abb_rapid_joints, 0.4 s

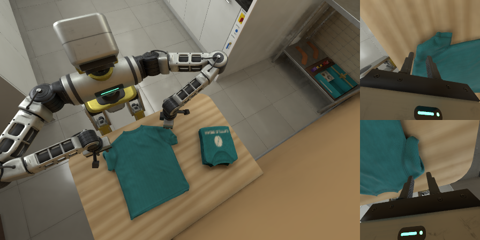R joints 91 48 -99 141 -94 85 -84, 259 -148 883, -3 -2 -100, -5 -100 2, 33. L joints 114 60 -123 142 -91 74 136, 270 205 884, -2 0 -100, 84 -54 -2, 33. Torso joints 365. Base. Camera 573 -14 1768, -30 30 -91, 48 87 12
T_ROB_R: MoveAbsJ [91.4,48.3,-98.7,141.4,-93.5,85.5,-83.8], vmax, fine, tool0;
T_ROB_R: g_MoveTo 32.8;
T_ROB_L: MoveAbsJ [114.3,60.0,-123.3,142.3,-90.7,73.8,136.3], vmax, fine, tool0;
T_ROB_L: g_MoveTo 32.6;
Set_torso [365.4];
Set_base [0.0,0.0,0.0];

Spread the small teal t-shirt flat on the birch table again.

T_ROB_R: MoveAbsJ [88.6,45.6,-99.2,141.4,-95.6,85.2,-64.2], vmax, fine, tool0;
T_ROB_L: MoveAbsJ [111.4,57.4,-123.8,142.2,-93.3,72.0,140.2], vmax, fine, tool0;
Set_base [0.1,0.0,0.0];
